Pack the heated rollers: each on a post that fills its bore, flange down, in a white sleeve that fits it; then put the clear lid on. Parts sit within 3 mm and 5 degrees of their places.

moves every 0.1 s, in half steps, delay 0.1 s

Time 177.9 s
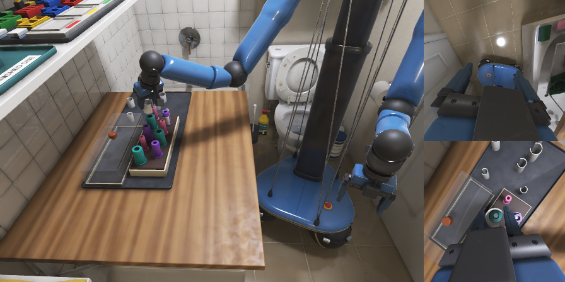C541 R427630457467586538575500566041e514607469 L598658357500600500411500545094e642621419

R500504500
hold
hold
hold
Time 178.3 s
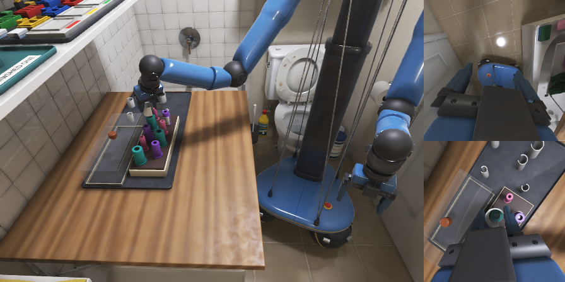C541 R427632456467586538576500565041e514607468 L598658357500600500411500545094e642621419

R502510500
R502520500
R502528500
R502534500
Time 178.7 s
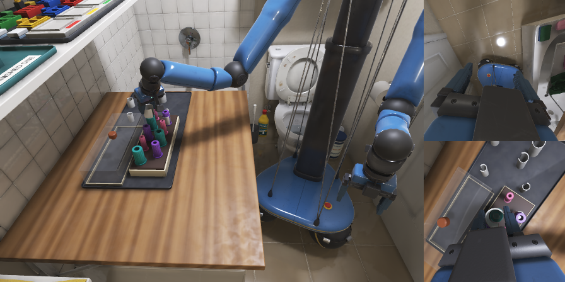C541 R427635456467586538576500566041e515607469 L598658357500600500411500545094e642621419

R500548500
R500558500
R500552500
R500538500500500500510
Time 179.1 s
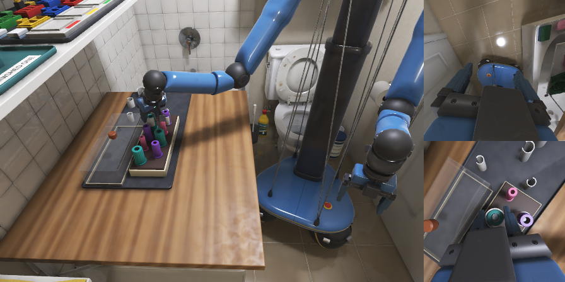C541 R428646456467586538576500565041e517609470 L598658357500600500411500545094e642621419

R500520500
R502508500
hold
hold
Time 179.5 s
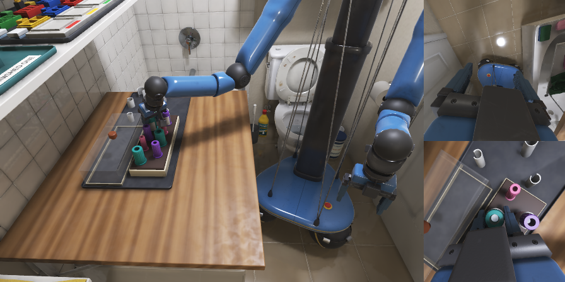C541 R428650456467586538576500565048e517609470 L598658357500600500411500545094e642621419

hold
hold
hold
R500468500
R500434502
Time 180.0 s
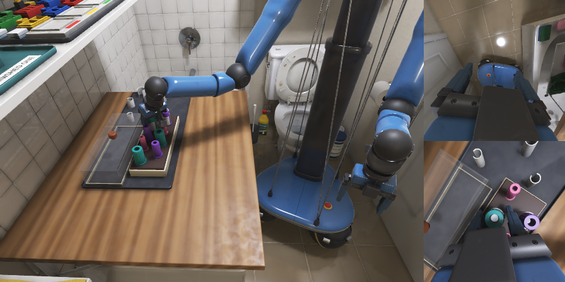C541 R428650456468587538576499565051e518609470 L598658357500600500411500545094e642621419

R498416516
R497422534500502500495
R493460562
R488504589500504500500
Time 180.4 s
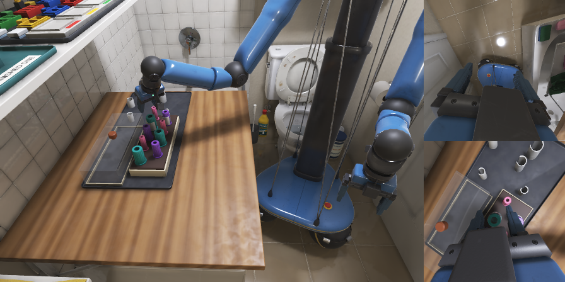C541 R427633461467586538576500565050e515608470 L598658357500600500411500545094e642621419

R488528601
R488534601500504500500
R489532599500504500500
R489530597500504500500
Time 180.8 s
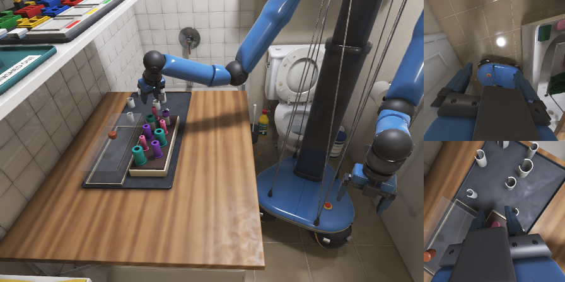C541 R425639483468587539578500563046e517611480 L598658357500600500411500545094e642621419

R489530597500504500500
R490532594502504500500
R491530573502504500500
R494526550
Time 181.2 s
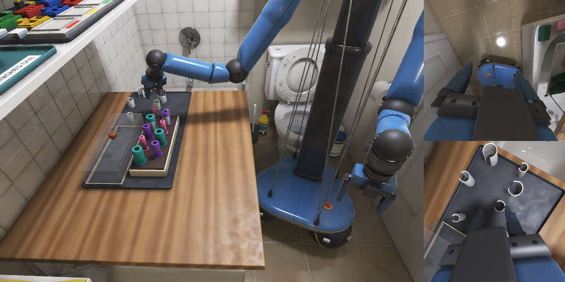C541 R422646504470587540580500560046e518613488 L598658357500600500411500545094e643621419

R496518524
R499510506
hold
hold
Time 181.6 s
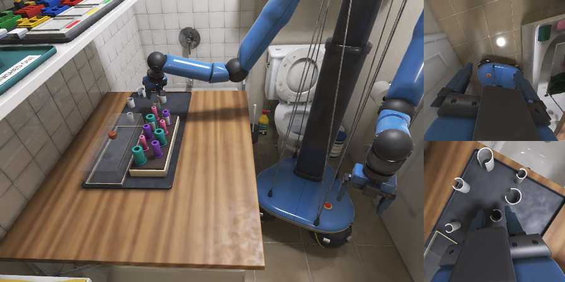C541 R422650509470587540580500560046e518613491 L598658357500600500411500545094e643621419

hold
R500518500
R500536498
R502544498
R502544500500500500484
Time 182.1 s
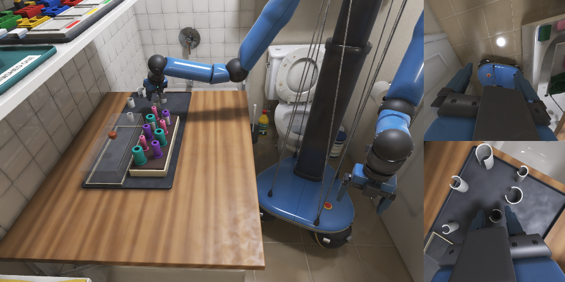C541 R422654509470586540580500560046e518614491 L598658357500600500411500545094e642621419

R500534500
R500518500
hold
hold
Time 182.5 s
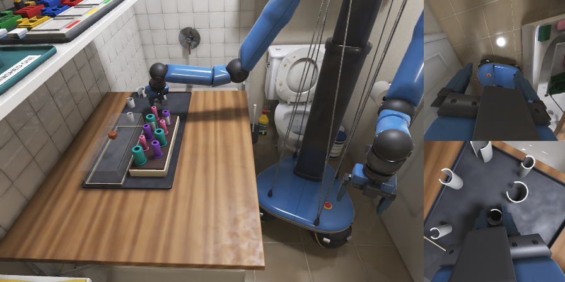C541 R422660509470586540580500560033e519614491 L598658357500600500411500545094e642621419

hold
hold
hold
R500470500
R500434498498496500500
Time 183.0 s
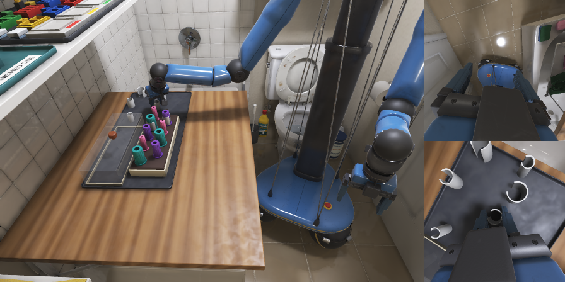C541 R422660509470586540580500560033e519614491 L598658357500600500411500545094e642621419

R498408490498486500500
R499406482500476500500
R500422474500470500500
R501446470500466498500
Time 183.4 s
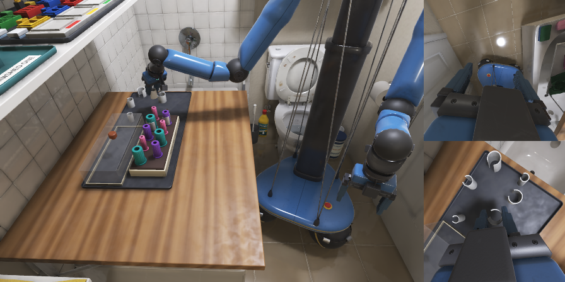C541 R421641505464587535571501570033e518614491 L598658357500600500411500545094e642621419

R499464469500462498500
R499474469500462500500
R499480469500464500500
R499484467500464500500
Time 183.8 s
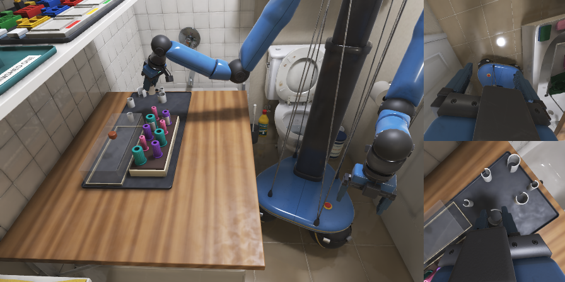C541 R421633499457587524549500587033e520614490 L598658357500600500411500545094e642621419

R501488468500462500500
R501492468500462502500
R501496468500462500500
R501496468500464500500
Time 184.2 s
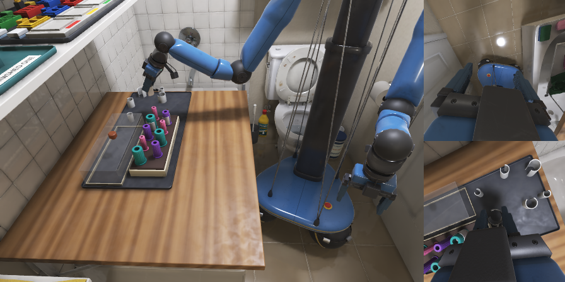C541 R421631491451587511522500598033e521615491 L598658357500600500411500545094e642621419

R501496470500464500500
R501498470500462500500
R501498468498462500500
R503498468498464500500
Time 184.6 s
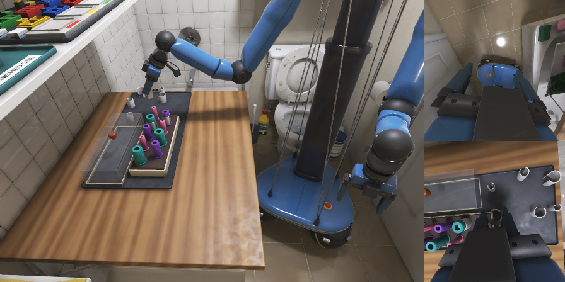C541 R421631484450587497493500600033e522616491 L598658357500600500411500545094e642621419

R503498468500464500500
R503498468500462500500
R503498468500462500500
R505500468500464500500
